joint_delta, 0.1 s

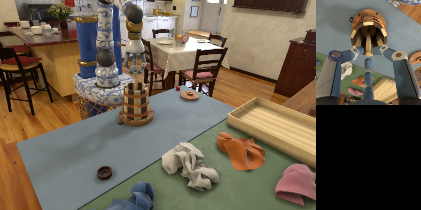R joints 52 -5 46 111 4 72 -95, 396 -17 266, 1 0 -100, 4 100 0, 23, tips 0 -20 147, 17 10 146, -17 9 146. Torso joints 483. Base. Camera 1168 -542 598, -65 58 -49, 64 76 4

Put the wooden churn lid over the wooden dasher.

R499498497487501516499501t500500500i500500500m499500500 B500500500
